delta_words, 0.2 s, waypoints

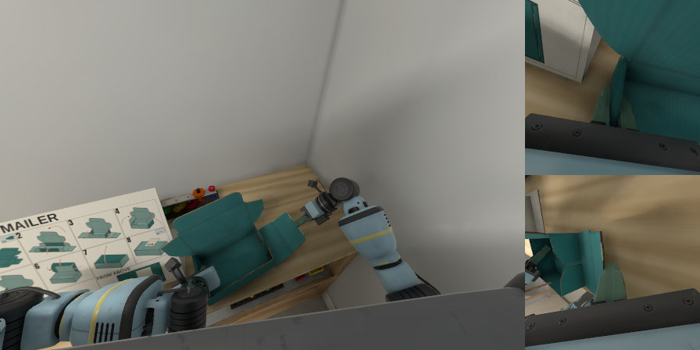R 118 553 334, -62 78 -10, 64 57 52, 0. L -193 591 194, -23 77 60, 88 -10 47, 9. Base. Head -6 43. Camera 617, 0 68 73, 100 0 0

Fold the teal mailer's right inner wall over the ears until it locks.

R left 14 up 11 near 6 tipnear 3 ccw 1 tipleft 5 open 1 L right 4 down 2 away 1 tipnear 2 tipleft 5 close 9 B500500500
